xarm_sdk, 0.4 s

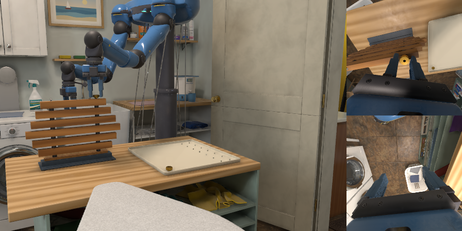R 561 -18 1006, 0 0 -100, 7 100 0, 94. L 648 441 1123, 0 1 -100, -80 59 1, 32. Base. Camera 1295 1641 1245, -66 -73 -16, -74 67 0
right.set_servo_cartesian([561.3, -18.5, 1005.9, 180.0, -0.2, 176.0])
right.set_gripper_position(850)
left.set_servo_cartesian([648.2, 441.1, 1122.7, 179.7, 0.3, -126.5])
left.set_gripper_position(288)
base.move(0.0, 0.0, 0.0)

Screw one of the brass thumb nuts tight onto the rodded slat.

left.set_servo_cartesian([648.0, 441.0, 1123.1, 180.1, 0.2, -75.4])
base.move(0.2, 0.0, 0.0)
